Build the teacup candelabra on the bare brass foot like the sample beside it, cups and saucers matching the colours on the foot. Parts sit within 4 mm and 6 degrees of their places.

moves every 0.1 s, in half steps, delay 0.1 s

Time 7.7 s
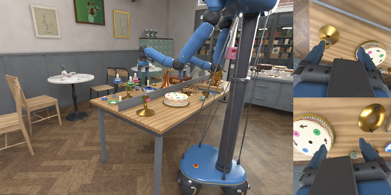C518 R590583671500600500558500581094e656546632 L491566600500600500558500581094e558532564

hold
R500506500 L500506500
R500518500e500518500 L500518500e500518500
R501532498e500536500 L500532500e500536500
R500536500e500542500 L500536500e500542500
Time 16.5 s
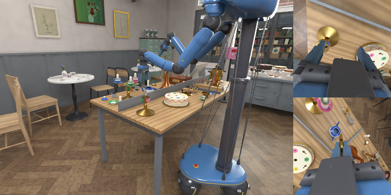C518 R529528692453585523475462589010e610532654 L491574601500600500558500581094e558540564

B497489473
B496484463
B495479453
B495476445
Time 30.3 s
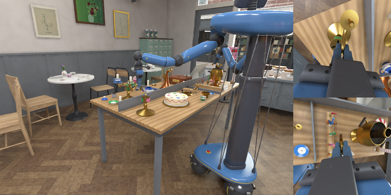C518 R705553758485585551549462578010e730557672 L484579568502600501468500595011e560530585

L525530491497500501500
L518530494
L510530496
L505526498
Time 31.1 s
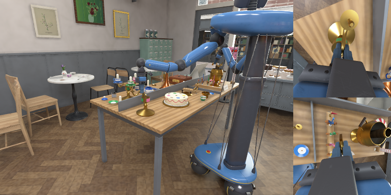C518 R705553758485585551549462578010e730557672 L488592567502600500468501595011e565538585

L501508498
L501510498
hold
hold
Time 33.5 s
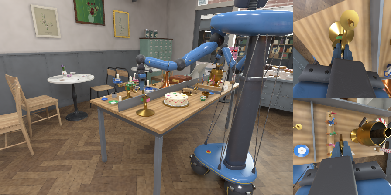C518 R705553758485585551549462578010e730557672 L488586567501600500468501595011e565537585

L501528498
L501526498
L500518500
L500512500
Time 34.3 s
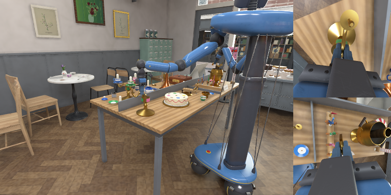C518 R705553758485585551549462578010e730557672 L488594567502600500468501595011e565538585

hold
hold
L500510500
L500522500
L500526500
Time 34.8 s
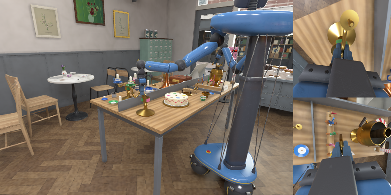C518 R705553758485585551549462578010e730557672 L488596567501600500468501595011e565538585

L498524499
L498514499
hold
hold
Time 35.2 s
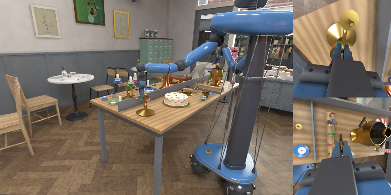C518 R705553758485585551549462578010e730557672 L488599567502600500468501595011e565538585

hold
R498498499 L498502499500500500517
hold
hold
hold
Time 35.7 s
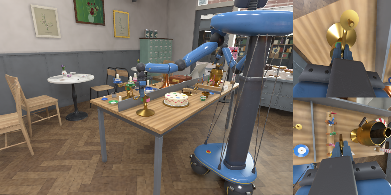C518 R705553758485585551549462578010e730557672 L488599567502600500468501595011e565538585

hold
hold
L503492499
L503480499
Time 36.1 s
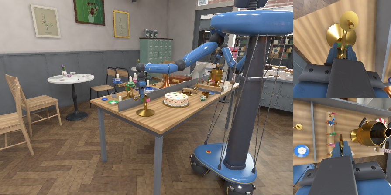C518 R704553758485585551549462578010e730557672 L488599567502600500468501595028e565538585

L500466500
L500454500
L499450506499504502503
L500450515498510504500
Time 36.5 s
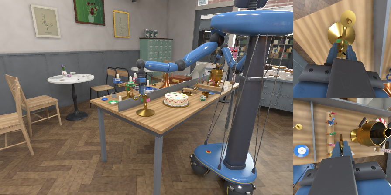C518 R704553758485585551549462578010e730557672 L488590567501600499469501595028e565538586

L498458530498520506500
L497468542494530508500
L500484550495528507500
L503500554502514501500
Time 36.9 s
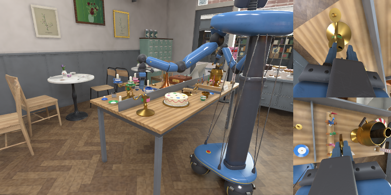C518 R705553758485585551549462578010e730557672 L488583576495600496487503599031e567543591

L507520549504500495500
L512538538505492493500
L515544526504488495500
L514538519503488497500
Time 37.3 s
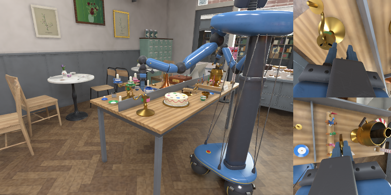C518 R704553758485585551549462578010e730557672 L490590585499600499483500598031e569545594

L508524512501492498500
L505512504501496498500
hold
hold
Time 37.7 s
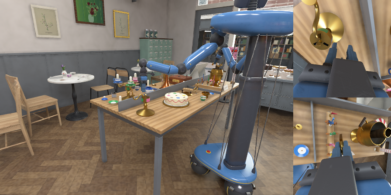C518 R705553758485585551549462578010e730557672 L491594586500600500479500598031e570546595

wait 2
L500498500
R500490500e500492500 L500490500e500492500
R501476498e500476500 L500476500e500478500
R501460498e500464500 L501462498e500464500
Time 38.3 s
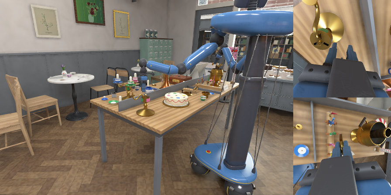C518 R704551758485585551549462578010e730555672 L491592586500600500479500598031e570544595

R501450498e498456504 L501452498e500458500
R501448498e498454506 L501448498e500458500
R500456500e499458502 L500456500e500460500
R500462500e501462498 L500462500e500462500
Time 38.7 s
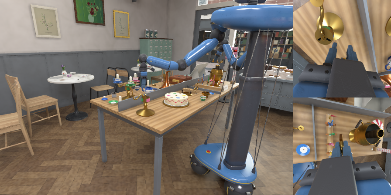C518 R705541758485585551549462578010e730546673 L491581586500600500479500598031e569535595

R500462500e500462500 L500462500e500462500
R501460498e500462500 L500462500e500462500
R501460498e500462500 L500462500e500462500
R501462498e501462498 L500462500e502462501
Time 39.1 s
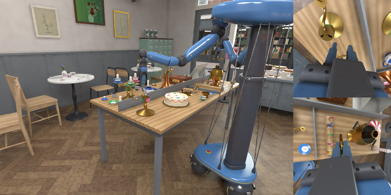C518 R704532758485585551549462578010e730537673 L491573586500600500479500598031e569526595

R500472500e502466494 L501470498e502462501
R500486500e503478493 L503486499e502474501
hold
L500500500
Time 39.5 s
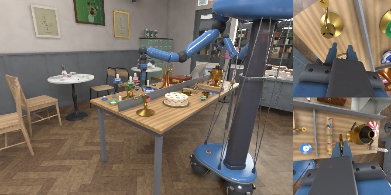C518 R705528758485585551549462578010e730532672 L491568586500600500479500598031e570521595

hold
hold
L507508518501508498500
L518520540500516496500
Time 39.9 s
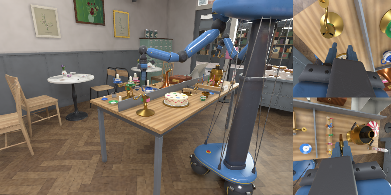C518 R704528758485585551549462578010e730532672 L491568586500600500479500598031e570522596

L528532566499524493500
R502498501 L537542587499532491500
L545548599500536489500
L549548604500538489500
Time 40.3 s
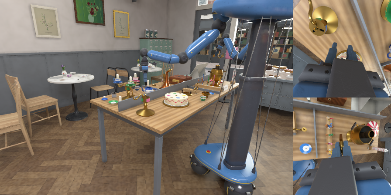C518 R705528758485585551549462578010e730532672 L498577603506600499500501600031e575527604

L554546603499540491500
L559542601501540492500
L563538601501538494500
L568538601501538494500
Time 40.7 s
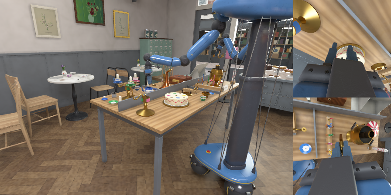C518 R705528758485585551549462578010e730532672 L510586625512599497530500595031e583533615

L571534598501540494500
L575530595502540496500
L578528592502538496500
L583526592502538496500
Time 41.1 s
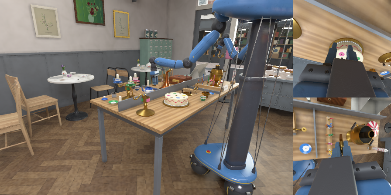C518 R705528758485585551549462578010e730532672 L525594647514599492557498582031e593539623

L584522588503538499500
L588520585504538500500
L590516584504540500500
L593512583504540500500
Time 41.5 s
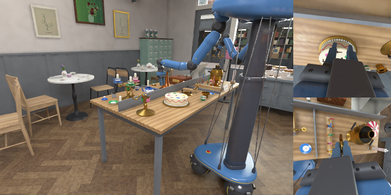C518 R705528758485585551549462578010e730532672 L544599667512599490578497562031e605544628

L594510579504538502500
L598508576504538502500
L599506575506540502500
L600504575508540501500
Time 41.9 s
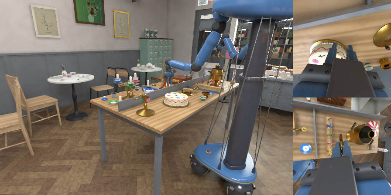C518 R705528758485585551549462578010e730532672 L565601685507599490593497536031e616546631

L601502574508538501500
L601502574506538501500
L601502574506540501500
L601500574508540501500
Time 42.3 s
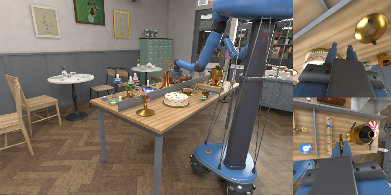C518 R705528758485585551549462578010e730532672 L588602701503600493600497506031e624547635

L601500574508538501500
L603500574506538502500
L604502573504540502500
L604502573504540500500
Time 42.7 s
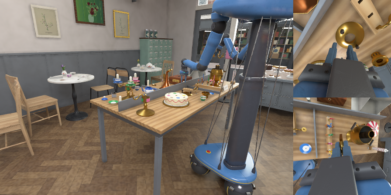C518 R705528758485585551549462578010e730532672 L610602718499600497597500476031e631544643

L604500573503538499500
L603500570500538500500
L599498564499538502500
L592498554499536502500
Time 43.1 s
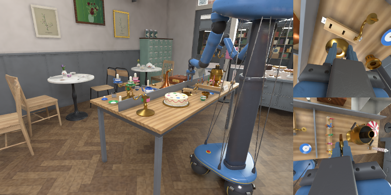C518 R705528758485585551549462578010e730532672 L633603733498600497586500449031e639537657

L570496541498528499500
L545496526498518499500
L521498511500508500500
hold
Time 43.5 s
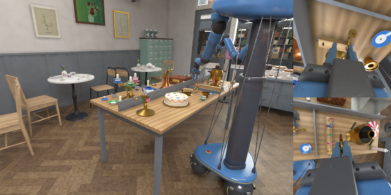C518 R705528758485585551549462578010e730532672 L646603742497600496575500434031e644530665

L498498499
hold
hold
hold
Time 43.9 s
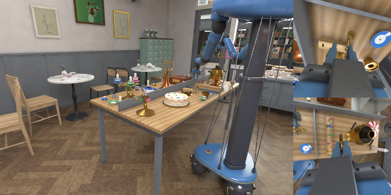C518 R704528758485585551549462578010e730532672 L646602742497600497575500434031e643530665

L496512485
L493526466500502500500
L487540449
L485546439
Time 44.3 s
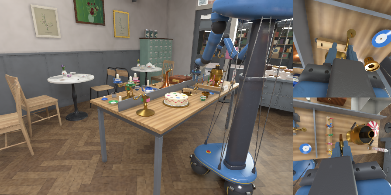C518 R705528758485585551549462578010e730532672 L645606737497600497574500433031e643535659

L485548444500502500500
L490546457
L494546473
L497548488
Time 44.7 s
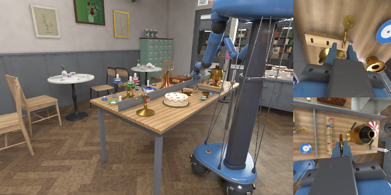C518 R705527758485585551549462578010e730532672 L643617726497600497574500432031e641541650

L498544495
L499536497
L499518497
L500504500
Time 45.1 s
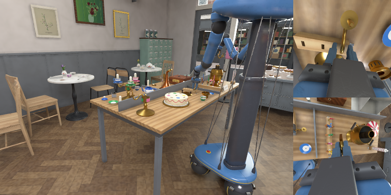C518 R705528758485585551549462578010e730532672 L642626725497600496574500432031e641540652

hold
L500498500500500500469
hold
hold
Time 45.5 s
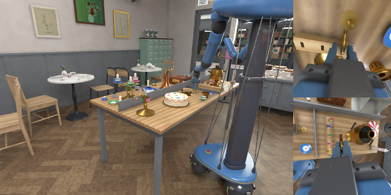C518 R705528758485585551549462578010e730532672 L642626725497600497574500432031e641540652

hold
hold
hold
hold
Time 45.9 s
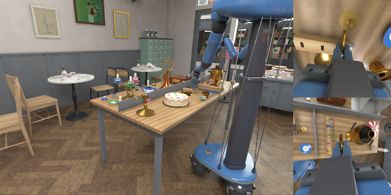C518 R705528758485585551549462578010e730532672 L642626725497600496574500432011e641540652

hold
L500486500
L500474500
L500468500
L501464498
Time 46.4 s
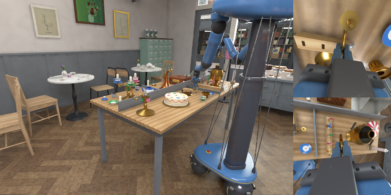C518 R705528758485585551549462578010e730532672 L642623725497600496574500432011e641541650

L499450497
L497436497
L480436491502500501500
L463448480
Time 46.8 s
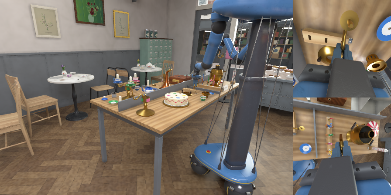C518 R705528758485585551549462578010e730532672 L641611725497600497574501432011e641544646

L445464470502498501500
L431478464504496502500
L411482453506496502500
L397480441507496503500
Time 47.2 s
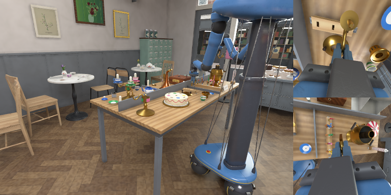C518 R705528758485585551549462578010e730532672 L628604718496600500575503434011e636548637

L392478432507494505500
L394474429504494506500
L396472423504494506500
L398472422504494506500
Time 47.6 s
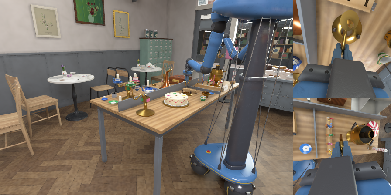C518 R705528758485585551549462578010e730532672 L605599703493600504577508437011e633552623

L400472418502492505500
L401472416500492504500
L402474413500492504500
L405474412500490504500
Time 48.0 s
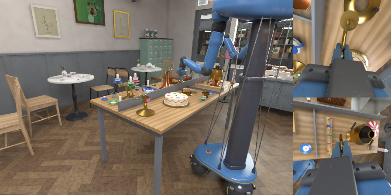C518 R705528758485585551549462578010e730532672 L583593684489599505580512441011e631553615

L406476410500490504500
L406476410498490506500
L407480408497490503500
L407482408497490503500
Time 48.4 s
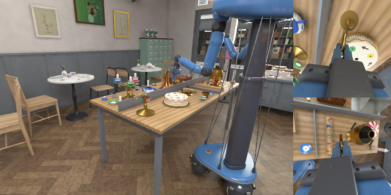C518 R705528758485585551549462578010e730532672 L563588664486599504584514447011e628553612

L407484406497490501500
L409486402497488501500
L410488401497488501500
L412490400496488498500
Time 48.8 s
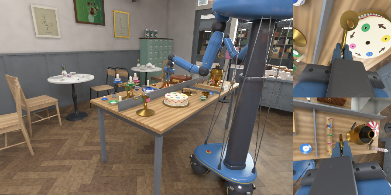C518 R705528758485585551549462578010e730532672 L544585643486599501588513454011e620552611

L415490399497488497500
L416490397497488497500
L419490394497488497500
L422488393500486496500
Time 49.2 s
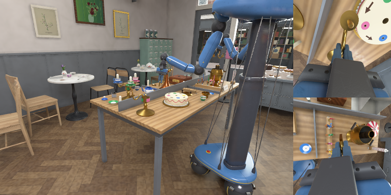C518 R705528758485585551549462578010e730532672 L526583621488599498592510462011e606548608

L427488391501486494500
L430486390501486492500
L436484395501484492500
L443482404499484491500
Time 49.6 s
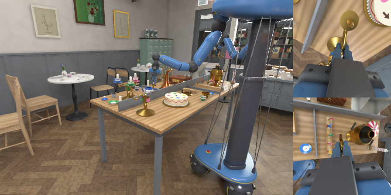C518 R705528758485585551549462578010e730532672 L510580597494600498596505472011e589539600

L458484426499488493500
L473486451500492496500
L488492477501496498500
hold
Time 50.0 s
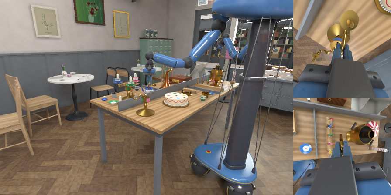C518 R704527758485585551549462578010e730532672 L502578582499600498598500480011e581532594

hold
L500498500
L499502497
L491512492
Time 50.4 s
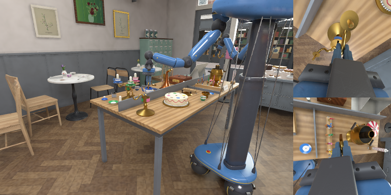C518 R705528758485585551549462578010e730532672 L502578582499600498598500480011e581532594

L483524484501500503500
L481530483
L486532487
L491528492
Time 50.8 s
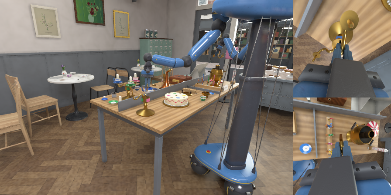C518 R704528758485585551549462578010e730532672 L499584579499600498598501480011e578530593

L497526497
L500526500
L502524501
L501518498
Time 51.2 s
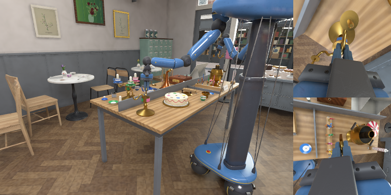C518 R705528758485585551549462578010e730532672 L498590579498600498598501480011e578530593

L501514498
L500512500
L500508500
L502506501
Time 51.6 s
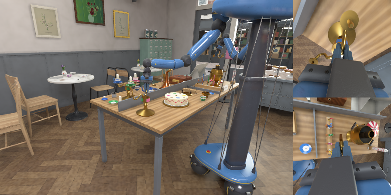C518 R704528758485585551549462578010e730532672 L498593578498600498598501480011e578529593

hold
hold
hold
L500510500
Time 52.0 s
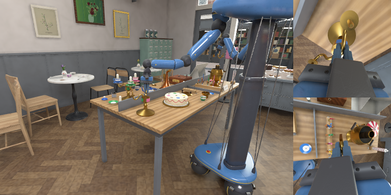C518 R704528758485585551549462578010e730532672 L498594578498600498598502480011e578530593

L502522501
L502524501
L502522501
L501514503
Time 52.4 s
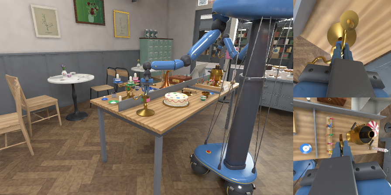C518 R704528758485585551549462578010e730532672 L498599578498600498598502480011e577529592

hold
hold
hold
L502504501500500500517
hold
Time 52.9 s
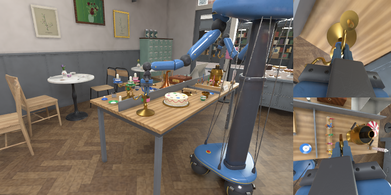C518 R705528758485585551549462578010e730532672 L498599578498600498598502480011e577529592

hold
hold
L500496500
L500484500
